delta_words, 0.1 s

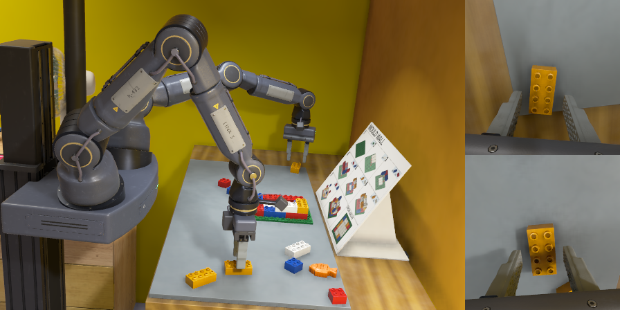R 58 616 1089, 0 100 0, 11 0 -99, 48. L 280 605 1826, 0 100 0, -97 0 24, 48. Base. Camera 666, 2 32 95, 100 -7 0

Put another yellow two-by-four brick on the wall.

R down 13 near 1 close 30 L right 0
